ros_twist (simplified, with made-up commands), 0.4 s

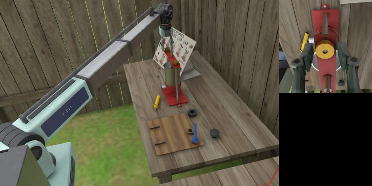R 755 -692 289, 0 0 -100, -2 -100 0, 43. Base. Camera -569 -367 936, 82 -7 -57, -17 -98 -13

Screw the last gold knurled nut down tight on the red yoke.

twist: {linear: {x: 0.001, y: 0.001, z: 0.000}, angular: {x: 0.00, y: 0.00, z: 2.25}}
gripper: {position: 0.043}
cmd_vel: {linear: {x: 0.000, y: 0.000}, angular: {z: 0.000}}
